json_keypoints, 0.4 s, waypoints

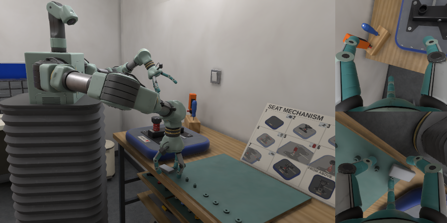R 493 -288 28, 0 0 -100, -47 88 0, 75, tips 0 -45 146, 40 23 147, -40 23 146. L 535 305 266, 50 -31 -81, -51 -86 1, 142, tips 0 82 147, 71 -41 147, -71 -41 147. Base. Camera 338 -1137 479, 15 96 -24, 99 -15 3
{"right": {"points": [492.3, -287.9, 147.7, 514.9, -329.8, 27.8, 470.2, -245.9, 27.7], "thumb": [0.0, -45.0, 146.3], "index": [39.8, 23.2, 146.6], "middle": [-39.5, 22.5, 146.3]}, "left": {"points": [475.2, 341.8, 363.2, 494.5, 235.2, 267.2, 576.3, 375.1, 265.1], "thumb": [0.0, 82.0, 146.6], "index": [71.1, -41.0, 146.5], "middle": [-71.1, -41.0, 146.5]}, "base": [0.0, 0.0, 0.000]}

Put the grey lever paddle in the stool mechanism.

{"right": {"points": [484.6, -270.1, 146.9, 508.6, -303.3, 26.9, 460.7, -236.8, 26.9], "thumb": [0.0, -35.4, 145.5], "index": [28.6, 16.0, 145.2], "middle": [-28.6, 16.3, 144.8]}, "left": {"points": [475.2, 342.1, 363.2, 494.5, 235.4, 267.1, 576.3, 375.3, 265.0]}, "base": [0.1, -0.1, 0.000]}
